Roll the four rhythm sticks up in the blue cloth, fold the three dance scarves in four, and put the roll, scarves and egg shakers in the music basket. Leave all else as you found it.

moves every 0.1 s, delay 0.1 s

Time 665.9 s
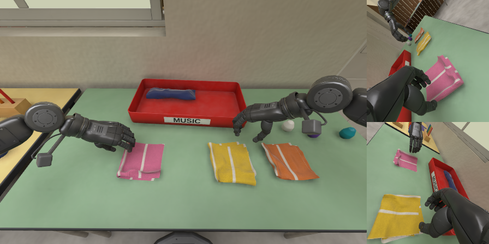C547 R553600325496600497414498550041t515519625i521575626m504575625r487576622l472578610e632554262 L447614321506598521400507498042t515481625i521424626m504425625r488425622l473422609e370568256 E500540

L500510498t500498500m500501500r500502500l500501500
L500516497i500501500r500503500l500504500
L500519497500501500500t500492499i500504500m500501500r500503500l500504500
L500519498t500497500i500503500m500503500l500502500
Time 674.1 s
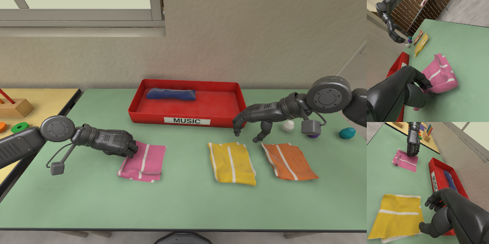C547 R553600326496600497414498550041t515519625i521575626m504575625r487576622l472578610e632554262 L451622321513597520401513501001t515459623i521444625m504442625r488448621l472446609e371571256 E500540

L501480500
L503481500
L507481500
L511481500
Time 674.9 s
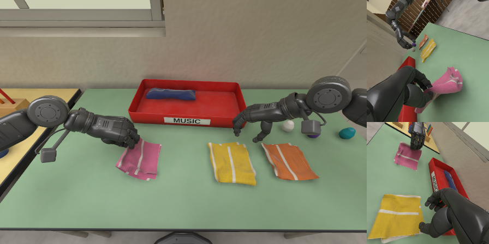C547 R553600326496600497414498550041t515519625i521575626m504575625r487576622l472578610e632554262 L457605321513597521401513502001t515459623i521444625m504442625r488448621l472446609e372568262 E500540

L516480501e506494514
L515480502
L515481502
L513484503
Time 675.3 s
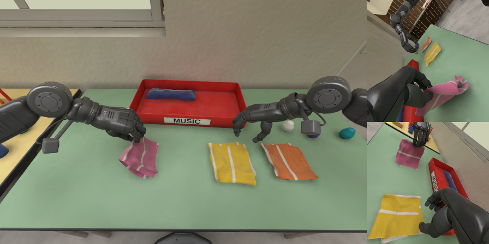C547 R553600326496600497414498550041t515519625i521575626m504575625r487576622l472578610e632554262 L463598322513597521401513502001t515459623i521444625m504442625r488448621l472446609e374567266 E500540

L511487502
L508491501
L504495500
hold
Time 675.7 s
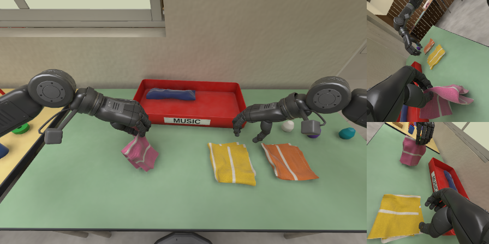C547 R553600326496600497414498550041t515519625i521575626m504575625r487576622l472578610e632554262 L467592322513597520401513501001t515459623i521444625m504442625r488448621l472446609e377565271 E500540

hold
hold
hold
hold
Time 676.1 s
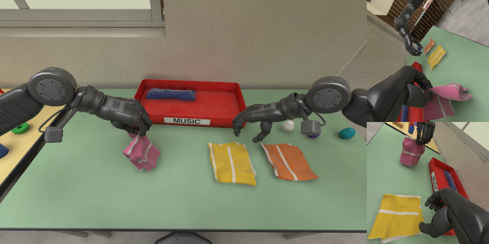C547 R553600326496600497414498550041t515519625i521575626m504575625r487576622l472578610e632554262 L467592323513597521401513501001t515459623i521444625m504442625r488448621l472446609e377565271 E500540

hold
hold
hold
hold
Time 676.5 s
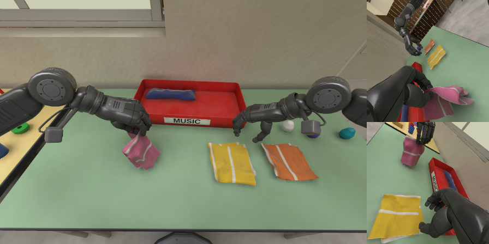C547 R553600326496600497414498550041t515519625i521575626m504575625r487576622l472578610e632554262 L467592323513597521401513501001t515459623i521444625m504442625r488448621l472446609e377565271 E500540

hold
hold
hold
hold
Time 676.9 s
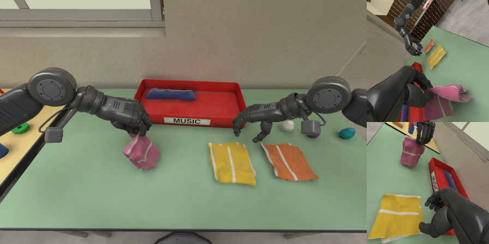C547 R553600326496600497414498550041t515519625i521575626m504575625r487576622l472578610e632554262 L467592323513597521401513501001t515459623i521444625m504442625r488448621l472446609e377565271 E500540

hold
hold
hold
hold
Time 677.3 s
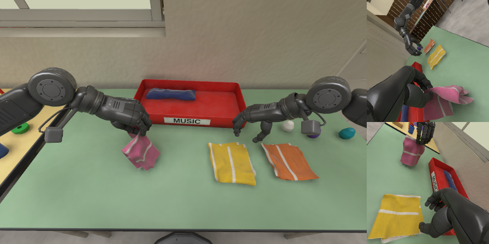C547 R553600326496600497414498550041t515519625i521575626m504575625r487576622l472578610e632554262 L467592323513597521401513501001t515459623i521444625m504442625r488448621l472446609e377565271 E500540

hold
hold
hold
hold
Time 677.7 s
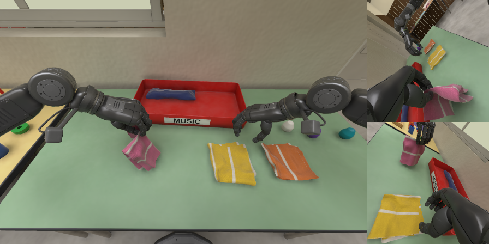C547 R553600326496600497414498550041t515519625i521575626m504575625r487576622l472578610e632554262 L467592323513597521401513501001t515459623i521444625m504442625r488448621l472446609e377565271 E500540

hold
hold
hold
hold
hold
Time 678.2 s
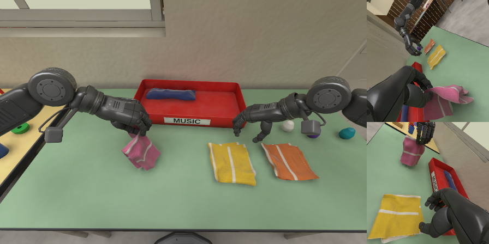C547 R553600326496600497414498550041t515519625i521575626m504575625r487576622l472578610e632554262 L467592323513597521401513501001t515459623i521444625m504442625r488448621l472446609e377565271 E500540

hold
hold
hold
L500493503501500501500
L501484506501500502500
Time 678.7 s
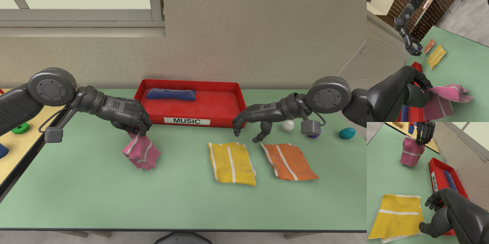C547 R553600326496600497414498550041t515519625i521575626m504575625r487576622l472578610e632554262 L467592323513597521401513502001t515459623i521444625m504442625r488448621l472446609e377565272 E500540

L501476510501500503500
L501473513500500503500
L501473517501500504500
L501476519501500504500
